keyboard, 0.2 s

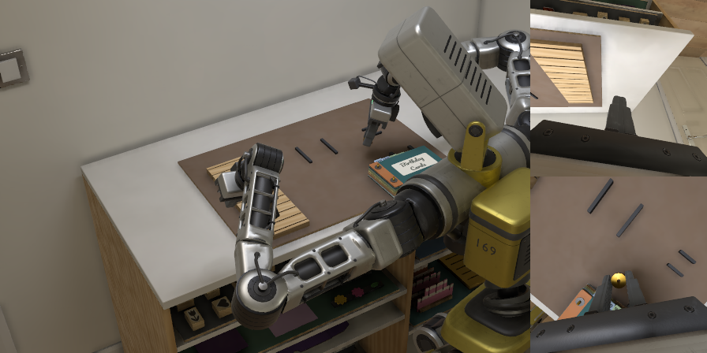R 213 1099 1661, -28 96 5, 17 0 99, 24. L -125 1003 1293, -39 80 45, -89 -19 -42, 0. Base. Camera 1172, -3 59 81, 100 5 0

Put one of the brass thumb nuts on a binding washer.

R> d8 r9 s45 q8 x10
